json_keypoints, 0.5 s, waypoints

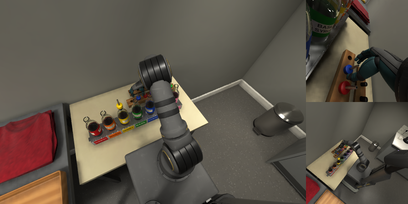R 502 -1 71, 0 0 -100, 34 94 0, 45, tips 13 10 105, 18 68 106, 4 67 106. Base. Camera 4 128 733, 51 -24 -83, -43 -90 0
{"arm": {"points": [502.7, -1.3, 191.0, 491.2, -31.5, 70.9, 513.4, 29.5, 71.0], "thumb": [12.8, 9.6, 105.0], "index": [17.5, 67.8, 105.7], "middle": [3.8, 66.6, 105.7]}, "base": [0.0, 0.0, 0.000]}

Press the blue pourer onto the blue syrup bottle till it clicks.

{"arm": {"points": [501.8, -1.2, 162.5, 494.3, -23.9, 42.4, 510.1, 21.6, 42.5], "thumb": [12.9, 17.0, 105.0], "index": [17.5, 57.6, 105.7], "middle": [3.8, 55.4, 105.7]}, "base": [-0.1, 0.1, 0.000]}
